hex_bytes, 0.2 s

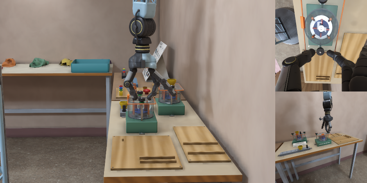R 21 333 1562, 0 100 0, 100 0 4, 37, tips 0 -32 176, 30 125 157, 0 29 178, -30 124 157. Camera 484, 0 20 98, 100 0 0

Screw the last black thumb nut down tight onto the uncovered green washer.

80D7F98078138042E9C2A800800800800800800800800800800800800
